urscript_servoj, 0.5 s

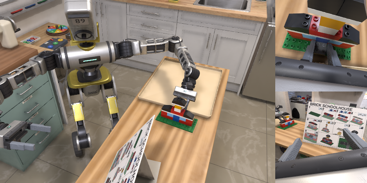R joints 92 46 -84 48 -12 66 -100, 640 -246 213, 40 91 -7, 87 -36 33, 110. L joints 119 82 -124 95 -55 49 -46, 494 376 29, 50 -50 -71, -70 -71 0, 31. Torso joints 230. Base. Camera 1235 -91 818, -75 25 -61, 31 95 1
servoj([1.6120, 0.8070, -1.4632, 0.8359, -0.2062, 1.1465, -1.7411]) # right
rq_move(0) # right
servoj([2.0766, 1.4382, -2.1581, 1.6527, -0.9679, 0.8632, -0.8111]) # left
rq_move(184) # left
set_torso([0.230])
set_base([0.000, 0.000, 0.0000])

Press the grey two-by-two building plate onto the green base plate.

servoj([1.6121, 0.8032, -1.4639, 0.8304, -0.2067, 1.1481, -1.7409]) # right
servoj([2.0468, 1.4340, -2.1637, 1.6497, -0.9623, 0.8321, -0.8349]) # left
rq_move(255) # left
set_base([0.000, 0.000, -0.0001])
